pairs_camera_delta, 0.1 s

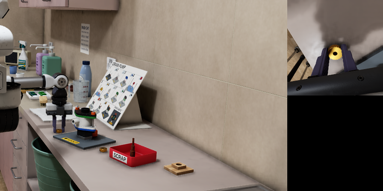R -380 154 1890, -5 98 18, 94 -1 35, 26. Base. Camera 1434, 6 -98 -18

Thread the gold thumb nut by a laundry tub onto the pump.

position x=+0 y=-6 z=-1 grip=-26
